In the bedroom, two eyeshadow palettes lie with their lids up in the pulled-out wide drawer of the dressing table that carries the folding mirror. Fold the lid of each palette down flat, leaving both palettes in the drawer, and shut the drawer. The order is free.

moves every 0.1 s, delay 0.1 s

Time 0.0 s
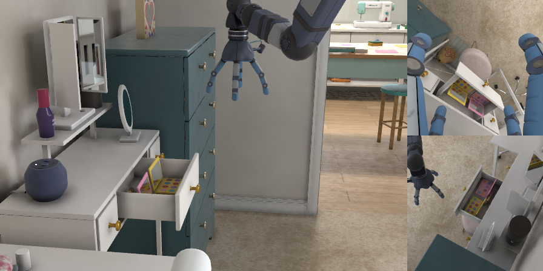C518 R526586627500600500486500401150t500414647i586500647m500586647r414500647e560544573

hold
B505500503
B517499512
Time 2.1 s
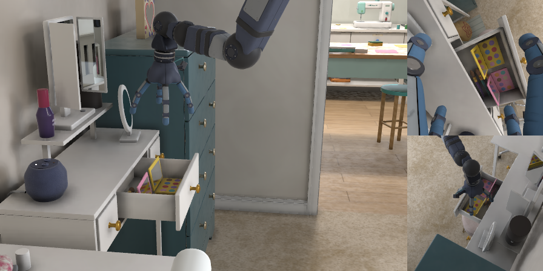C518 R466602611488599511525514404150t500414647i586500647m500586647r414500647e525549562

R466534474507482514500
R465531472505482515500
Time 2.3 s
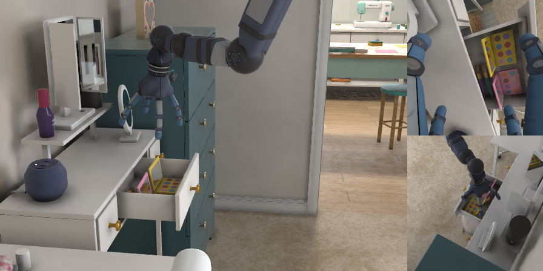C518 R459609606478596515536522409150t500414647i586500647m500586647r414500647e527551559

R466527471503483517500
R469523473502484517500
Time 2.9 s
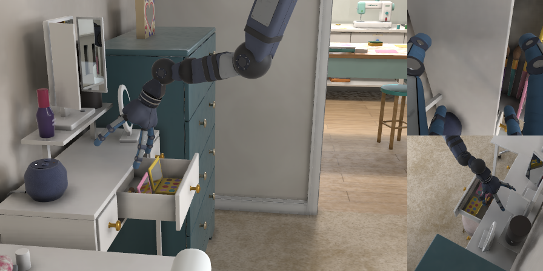C518 R443620593450586507550536421150t500414647i586500647m500586647r414500647e530552556

hold
hold
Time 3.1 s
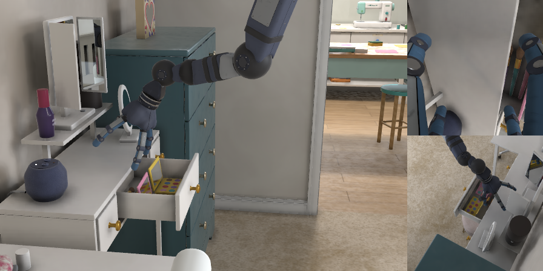C518 R443620593449586507550537422150t500414647i586500647m500586647r414500647e530552556

R500508500
R500516500
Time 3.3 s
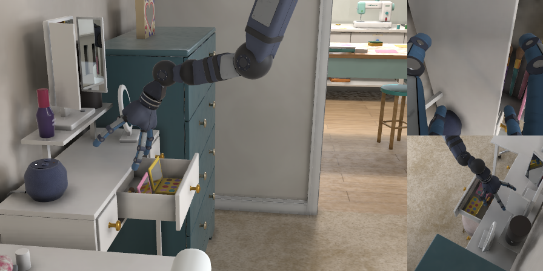C518 R443621593449586507550537421150t500414647i586500647m500586647r414500647e530552556

R501520500
R501519500
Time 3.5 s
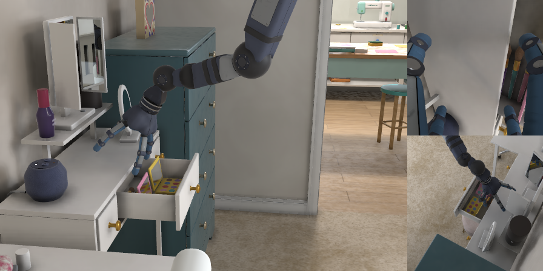C518 R443626593449586507550536422150t500414647i586500647m500586647r414500647e529552556

R504516500
R507510499501500502500
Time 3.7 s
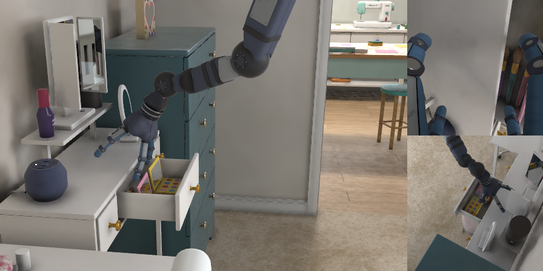C518 R444629593449586507550537422150t500414647i586500647m500586647r414500647e529552557

R516504498501500504500
R524500496501500507500
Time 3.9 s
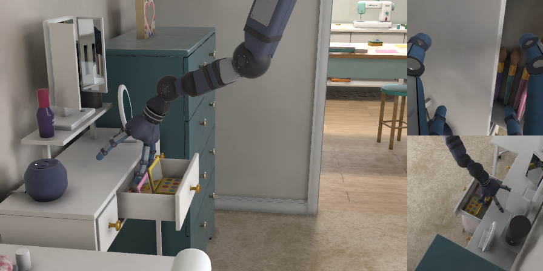C518 R446630592446584508549539422150t500414647i586500647m500586647r414500647e532553555

R530499496501500509500
R531501495501500510500
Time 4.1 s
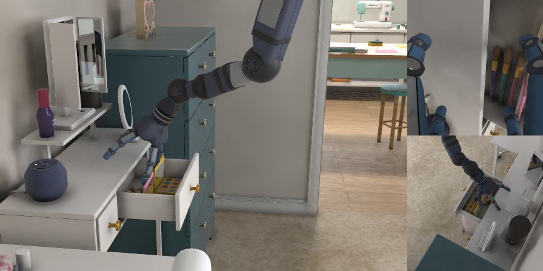C518 R453630591441581508547542422150t500414647i586500647m500586647r414500647e539555551

R529505495501500510500
R525510496502500510500
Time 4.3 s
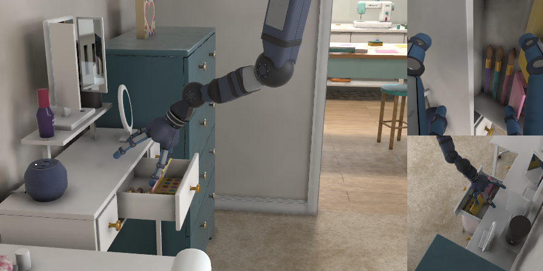C518 R459631590436576509543546422150t500414647i586500647m500586647r414500647e545556547

R519514497502500509500
R512516498501500507500
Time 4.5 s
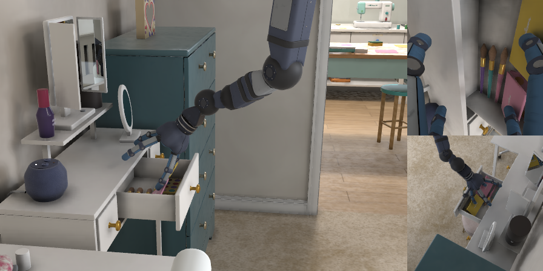C518 R463633590431571510540550423150t500414647i586500647m500586647r414500647e548557545

R506515499500500505500
R502514500
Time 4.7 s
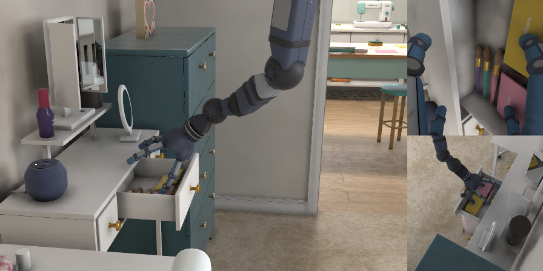C518 R464637590428568510538552423150t500414647i586500647m500586647r414500647e548557547

R501511500
R500508500
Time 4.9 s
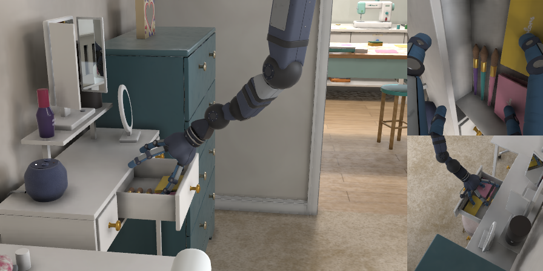C518 R464639590427568510538552423150t500414647i586500647m500586647r414500647e547557548

hold
R500503500
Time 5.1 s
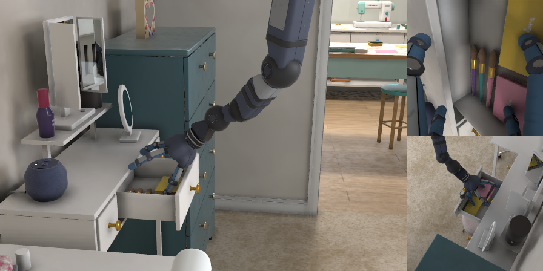C518 R464640590428568510538552423150t500414647i585499647m498585647r414500647e546556549

hold
Ri502502499m502501500
R500501499500500501500m503501500
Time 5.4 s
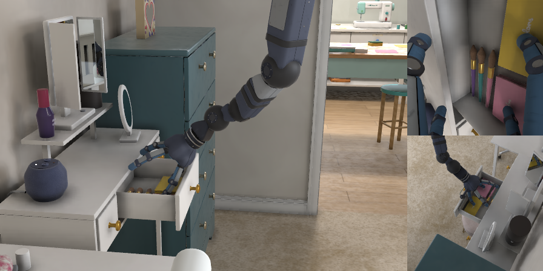C518 R465640590428569510538551423150t500414647i584498647m498585647r414500647e546556549

R502493499i503503499
R506484498i504503499m504501499
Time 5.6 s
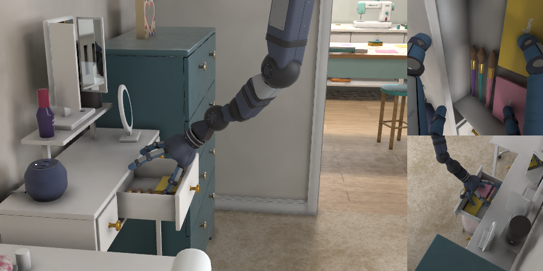C518 R465639590428569510538551423150t500414647i586500647m500586647r414500647e547557548

R510471498i501500500m501500500
R515463497500500500500m499500500
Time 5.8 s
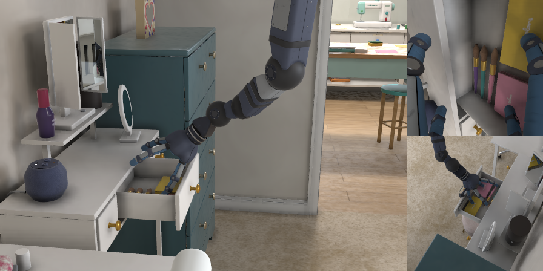C518 R466635589428568510538551423150t500414647i588501646m501586647r414500647e548557546

R523462496500500499500
R529467496
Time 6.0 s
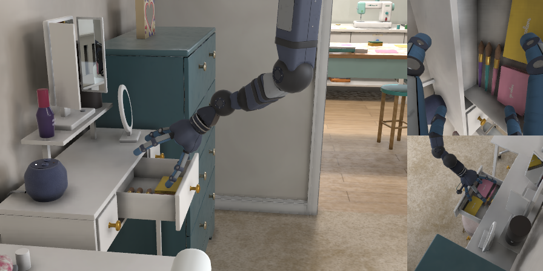C518 R471625589428569510538551423150t500414647i587500646m500586647r414500647e554557537

R532481496500500499500i499500500
R532497495500500499500
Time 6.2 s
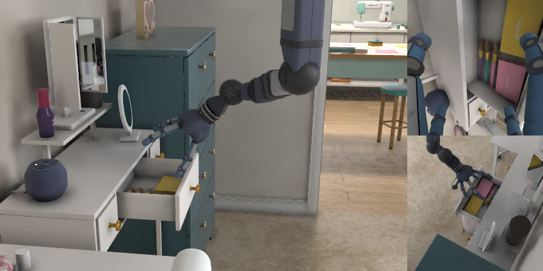C518 R478620588429569511539551423150t500414647i586500647m500586647r414500647e555557533

R527512495499500499500
R519521497499500499500
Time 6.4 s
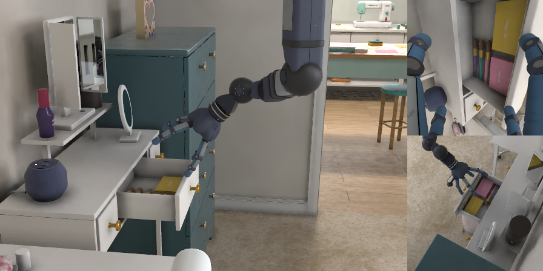C518 R485622587429570510539551423150t500414647i586500647m500586647r414500647e555557530

R506523500
R496520501500500499500
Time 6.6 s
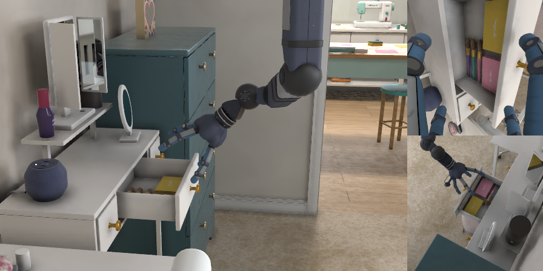C518 R486627586429570510539550423150t500414647i586500646m500586647r414500647e555557531

R488513502
R483506502
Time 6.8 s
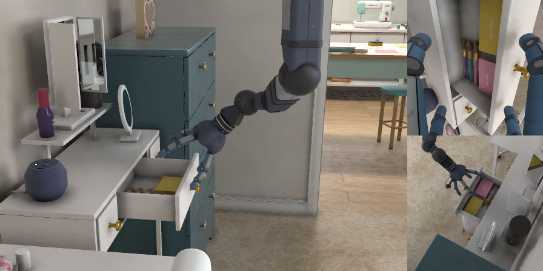C518 R484630587430571510539550423150t500414647i586500646m500586647r414500647e555557533

R478501504
R472500504
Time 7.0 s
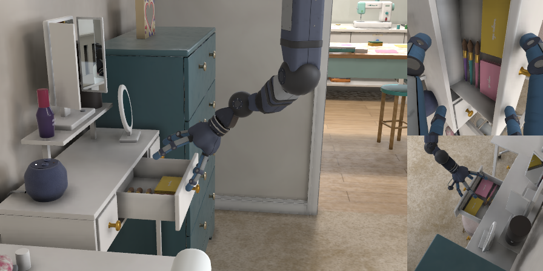C518 R480631587430571510540550423150t500414647i587501646m501587646r414500647e554557535

R464499506i499499501
R458499507i498498501m499498501
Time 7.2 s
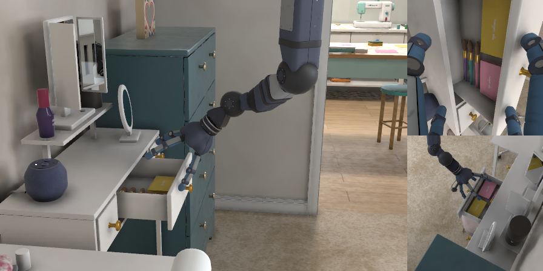C518 R473631588430571510540550423150t500414647i588501646m501588646r414500647e553557539

R456499507m498497501
R456499506i497498501
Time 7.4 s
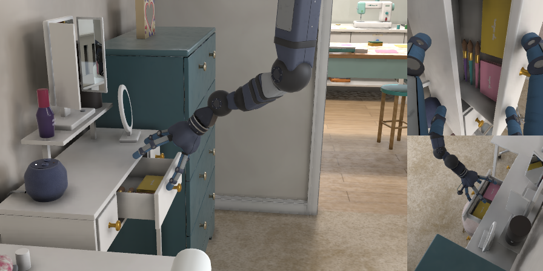C518 R464631590430571510540549423150t500414647i588501646m501588646r414500647e549557544

R459499506i497498501m498496501
R463499506
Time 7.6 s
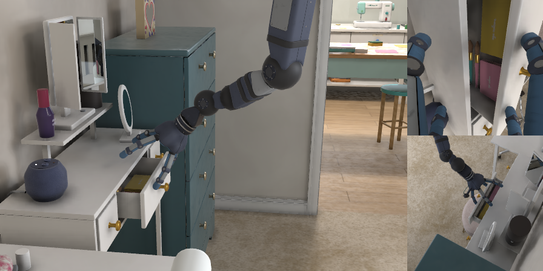C518 R455631591430571510540550423150t500414647i588501646m501587646r414500647e544556549

R469499505i496498502m498496502
R475499504
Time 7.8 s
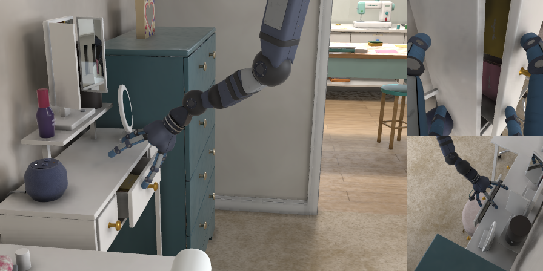C518 R448631592430571510540550423150t500414647i587500646m500587646r414500647e539555552

R482499503m498496502
R488500502
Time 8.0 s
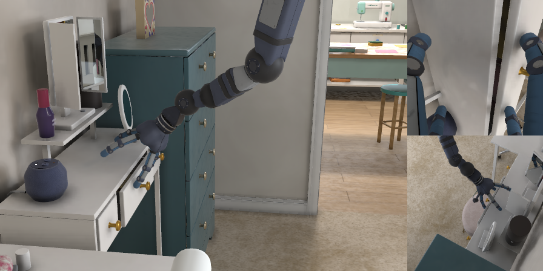C518 R444630593430571510540550423150t500414647i586500647m500587647r414500647e535554554

R492500501i497498501m498496501
R495500501i497498501m499496501
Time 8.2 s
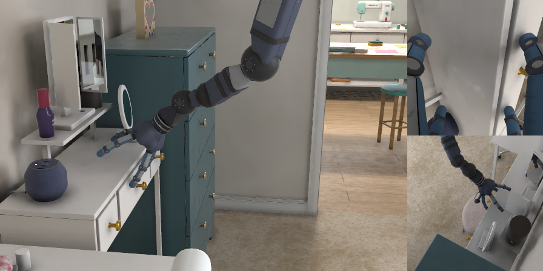C518 R443631593430571510540550423150t500414647i586500647m500586647r414500647e534553555

R496499501
hold
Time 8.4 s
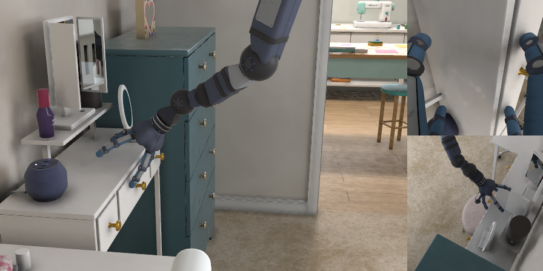C518 R443631593431571510540549423150t500414647i587500647m500587646r414500647e534553555

hold
R507494499i496499501
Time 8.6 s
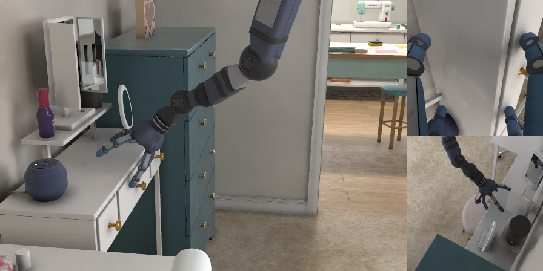C518 R443631593431572510540549423150t500414647i587500646m500587646r414500647e534553555

R519489497m498495502
R534486494
